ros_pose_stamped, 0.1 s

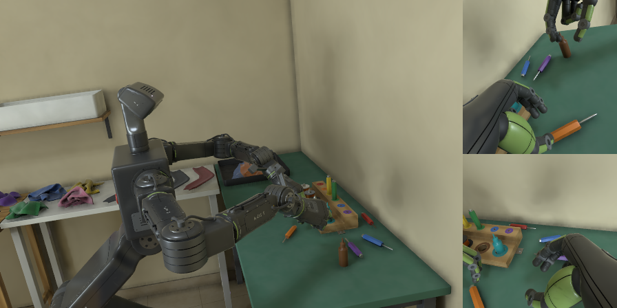R 472 -284 122, 13 62 -77, 98 -20 0, 35, tips 15 22 124, 24 72 126, 6 71 125, -10 40 66, -22 39 60. L 476 -122 69, -8 -21 -98, -69 71 -10, 31, tips 15 -24 124, 24 -70 125, 6 -70 125, -10 -40 66, -22 -39 60. Base. Camera 55 -1254 663, 20 94 -29, 96 -24 -12
right_pose: {position: {x: 0.4724, y: -0.2838, z: 0.1218}, orientation: {x: -0.729, y: -0.595, z: -0.261, w: 0.214}}
right_gripper: {position: 0.0346}
right_thumb: {thumb_x: 0.0149, thumb_y: 0.0218, thumb_z: 0.1241}
right_index: {index_x: 0.0239, index_y: 0.0715, index_z: 0.1257}
right_middle: {middle_x: 0.0061, middle_y: 0.0712, middle_z: 0.1252}
right_ring: {ring_x: -0.0100, ring_y: 0.0405, ring_z: 0.0660}
right_little: {little_x: -0.0216, little_y: 0.0393, little_z: 0.0595}
left_pose: {position: {x: 0.4759, y: -0.1224, z: 0.0693}, orientation: {x: 0.369, y: -0.923, z: 0.082, w: 0.074}}
left_gripper: {position: 0.0306}
left_thumb: {thumb_x: 0.0150, thumb_y: -0.0243, thumb_z: 0.1241}
left_index: {index_x: 0.0237, index_y: -0.0698, index_z: 0.1250}
left_middle: {middle_x: 0.0060, middle_y: -0.0699, middle_z: 0.1249}
left_ring: {ring_x: -0.0097, ring_y: -0.0403, ring_z: 0.0662}
left_little: {little_x: -0.0215, little_y: -0.0393, little_z: 0.0597}
base: {forward: 0.0000, left: 0.0000, turn_left: 0.000}

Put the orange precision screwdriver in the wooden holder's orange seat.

right_pose: {position: {x: 0.4723, y: -0.2839, z: 0.1219}, orientation: {x: -0.729, y: -0.595, z: -0.261, w: 0.214}}
right_gripper: {position: 0.0350}
right_thumb: {thumb_x: 0.0148, thumb_y: 0.0218, thumb_z: 0.1240}
right_index: {index_x: 0.0240, index_y: 0.0722, index_z: 0.1257}
right_middle: {middle_x: 0.0060, middle_y: 0.0718, middle_z: 0.1252}
right_little: {little_x: -0.0209, little_y: 0.0393, little_z: 0.0589}
left_pose: {position: {x: 0.4693, y: -0.1252, z: 0.0579}, orientation: {x: 0.380, y: -0.916, z: 0.078, w: 0.105}}
left_gripper: {position: 0.0309}
left_thumb: {thumb_x: 0.0151, thumb_y: -0.0240, thumb_z: 0.1241}
left_index: {index_x: 0.0236, index_y: -0.0700, index_z: 0.1250}
left_middle: {middle_x: 0.0060, middle_y: -0.0701, middle_z: 0.1250}
left_ring: {ring_x: -0.0098, ring_y: -0.0406, ring_z: 0.0661}
left_little: {little_x: -0.0214, little_y: -0.0394, little_z: 0.0597}
base: {forward: 0.0001, left: 0.0002, turn_left: 0.000}
